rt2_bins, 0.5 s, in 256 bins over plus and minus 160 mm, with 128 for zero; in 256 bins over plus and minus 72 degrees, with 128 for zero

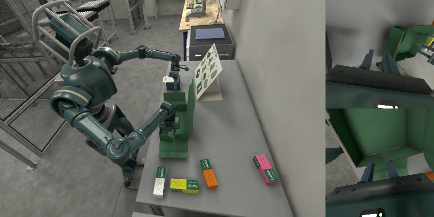R 472 -143 957, -2 -1 -100, 100 -1 -2, 34. L 484 252 993, -1 -54 -84, 1 -84 53, 36. Base. Camera 572 -685 1701, -16 70 -69, 99 11 -11

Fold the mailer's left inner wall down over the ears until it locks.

0 128 128 128 128 128 128 180 129 72 114 127 128 128 111 128 128 128
